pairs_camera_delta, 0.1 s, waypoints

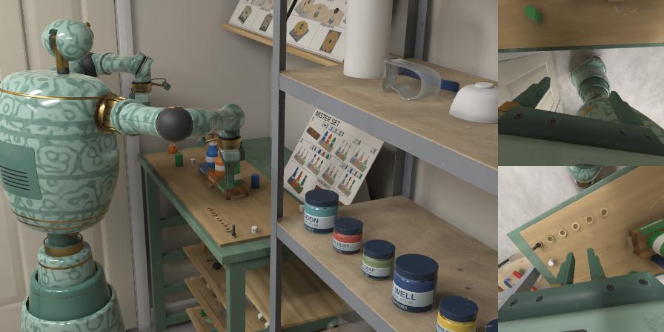R -60 53 1990, -1 93 37, -19 -36 91, 24. L -362 -141 2230, 0 94 35, 14 34 -93, 110. Base. Camera 873, 0 -94 -35

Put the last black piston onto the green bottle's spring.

R: position x=+7 y=+38 z=-38 rotation rx=-0.1 ry=-0.1 rz=-0.1 | L: position x=+0 y=+0 z=+0 rotation rx=-0.2 ry=+0.1 rz=-0.2
